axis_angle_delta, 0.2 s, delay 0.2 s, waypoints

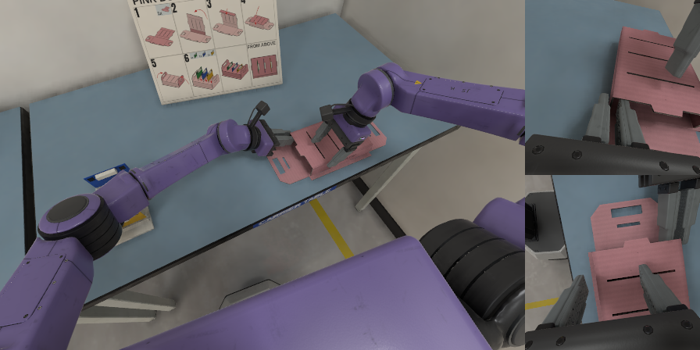R 418 -310 71, 5 35 -94, 99 10 9, 70. L 521 -250 28, 9 -87 -48, -99 -11 1, 14. Base. Head -20 60. Camera 114 -22 615, 47 -17 -87, -34 -94 0

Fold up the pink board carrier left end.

right position: -0.1 -0.1 0.0; rotation: 0.28 0.92 0.27 0.3
left position: -0.1 -0.1 0.0; rotation: 0.11 -0.99 0.04 0.1; gripper: 0.0
base: 0.0 0.0 0.0
head: 0.3 -0.2
